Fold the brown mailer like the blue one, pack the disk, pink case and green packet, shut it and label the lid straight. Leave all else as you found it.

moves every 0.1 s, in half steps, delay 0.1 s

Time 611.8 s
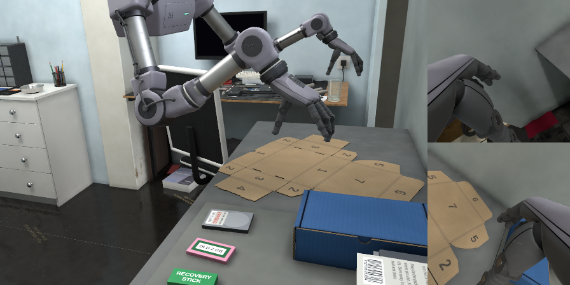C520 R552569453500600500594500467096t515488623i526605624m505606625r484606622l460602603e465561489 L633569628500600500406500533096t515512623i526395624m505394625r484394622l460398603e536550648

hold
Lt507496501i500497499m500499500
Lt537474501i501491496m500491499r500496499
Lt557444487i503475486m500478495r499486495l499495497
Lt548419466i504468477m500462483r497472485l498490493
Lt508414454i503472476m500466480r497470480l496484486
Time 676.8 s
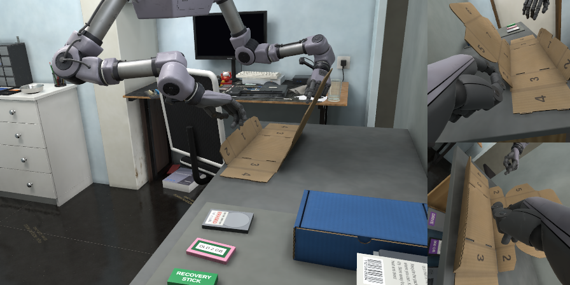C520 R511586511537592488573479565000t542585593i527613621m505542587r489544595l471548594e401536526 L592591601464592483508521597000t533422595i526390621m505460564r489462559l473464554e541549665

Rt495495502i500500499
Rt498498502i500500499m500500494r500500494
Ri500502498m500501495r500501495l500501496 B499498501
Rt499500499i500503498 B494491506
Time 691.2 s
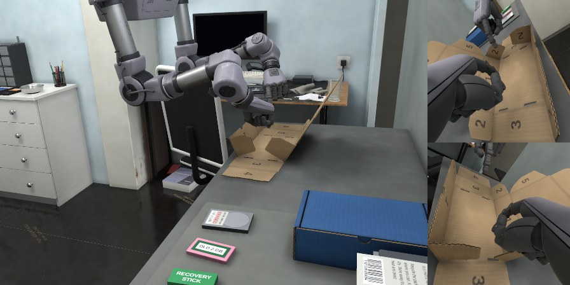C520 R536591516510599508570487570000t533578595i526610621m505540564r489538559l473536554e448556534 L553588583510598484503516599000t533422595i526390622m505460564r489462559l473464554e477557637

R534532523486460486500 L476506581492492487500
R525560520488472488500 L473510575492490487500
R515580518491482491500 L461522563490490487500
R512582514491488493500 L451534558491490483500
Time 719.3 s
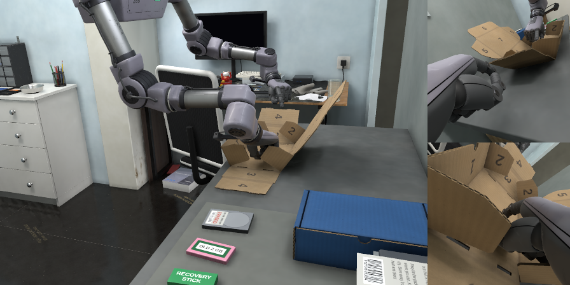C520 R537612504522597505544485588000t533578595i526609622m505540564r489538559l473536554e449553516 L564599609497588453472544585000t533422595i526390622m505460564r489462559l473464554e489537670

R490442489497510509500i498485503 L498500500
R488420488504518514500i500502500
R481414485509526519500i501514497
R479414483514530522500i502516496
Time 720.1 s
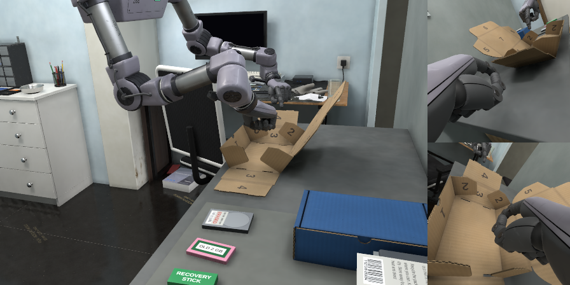C520 R531588500502597523573483566000t533578595i526609622m505540564r489538559l473536554e445554509 L564599609497588453472544585000t533422595i526390622m505460564r489462559l473464554e489536670

R499502494543532515500
R499502494543532517500
R497502496541532518500
R497504496541530516500
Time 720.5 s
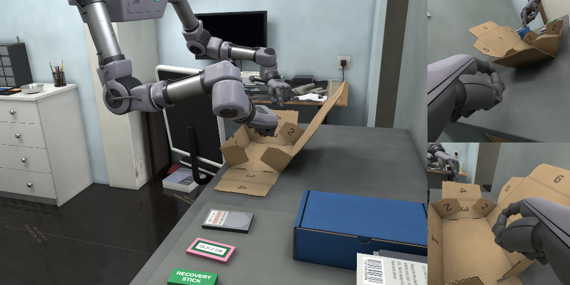C520 R531587500499586551588476541000t533578595i526610621m505540564r489538559l473536554e439555500 L564599609497588453472544585000t533422595i526390622m505460564r489462559l473464554e489536670

R497504496543532515500
R497504496543532515500
R496504499541532516500
R494504499541532516500
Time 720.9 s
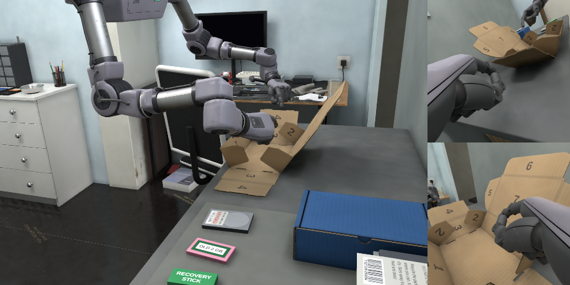C520 R531587500505566575597480511000t533578595i526610621m505540564r489538559l473536554e432555496 L564599609497588453472544585000t533422595i526390622m505460564r489462559l473464554e489536670

R494502499541530516500
R494504501541530516500
R494504503541532516500
R494504503541532516500
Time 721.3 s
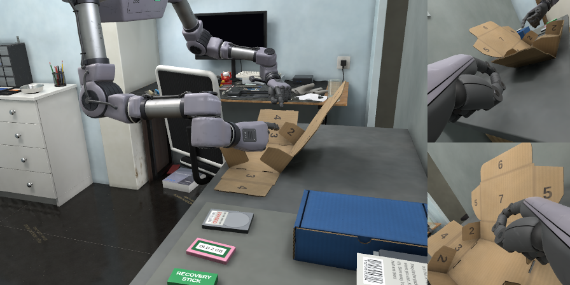C520 R530587500517541589598493484000t533578595i526610621m505540564r489538559l473536554e425555496 L564599609497588453472544585000t533422595i526390622m505460564r489462559l473464554e489536670

R494502503541530516500
R494502503539530516500
R496502503524518508500
R500502502509506503500
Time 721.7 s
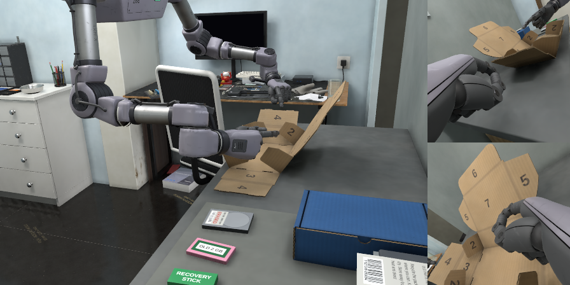C520 R529586501534518592592512464000t533578595i526610621m505540564r489538559l473536554e418556500 L564599609497588453472544585000t533422595i526390622m505460564r489462559l473464554e489536670

R502500500
hold
hold
Rt500493508i500499501
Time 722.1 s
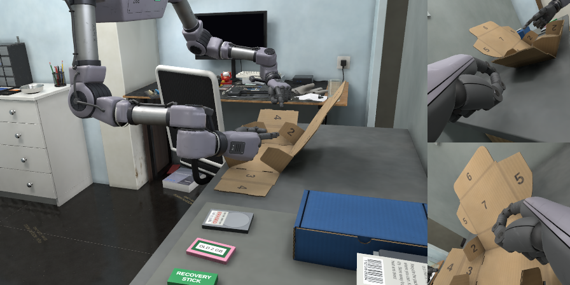C520 R529586501535517592592513463000t533578595i526610621m505540564r489538559l473536554e418556500 L564599609497588453472544585000t533422595i526390622m505460564r489462559l473464554e489536670

Rt497473523i500498502m500501503r500500501l500500501
Rt491439531i500496503m500502507r500501504l500501502
Rt486430521i500495503m500501507r500502506l500501504
Rt485440505m500501506r500502506l500501504
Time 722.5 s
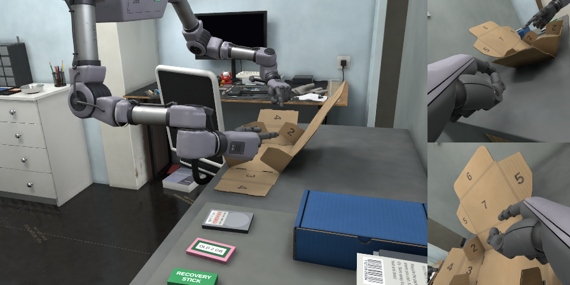C520 R529587501535517592592512463024t528536625i526608623m505542569r489538561l473537556e418556500 L564599609497588453472544585000t533422595i526390622m505460564r489462559l473464554e489536670

Rt490465496m500502504l500501503
hold
hold
hold
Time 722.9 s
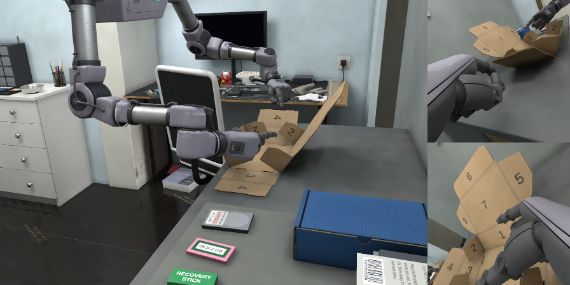C520 R529587501535517592592512463069t515489623i526603625m505543574r489540566l473538559e419556500 L564599609497588453472544585000t533422595i526390622m505460564r489462559l473464554e489536670

hold
Lt500507508i500501500m500501504r500501500
Lt497528524i500502501m500500522r501503514l501502506
Lt491555530i500503502m500474552r500491545l501501528
Lt486576519i500504502m500441553r497453560l496478550
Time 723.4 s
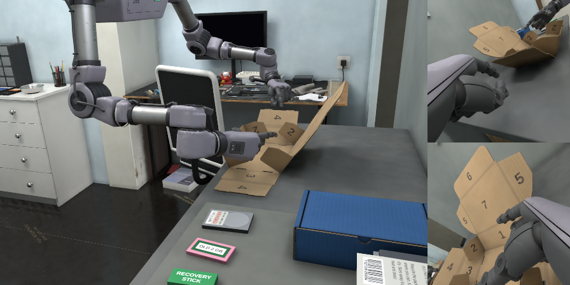C520 R529587501535517592592512463070t515488623i526603625m505544574r489540566l473538559e419556500 L564599609497588453472544585010t530450619i526391623m505458593r490466580l474468565e489536670

Lt486556507m500444533r495436544l488438542
Lt491535497m500466508r496450515l487436517
Lt496515496m500482499r498478500l492463498
Lm500490499r499487498l497486495
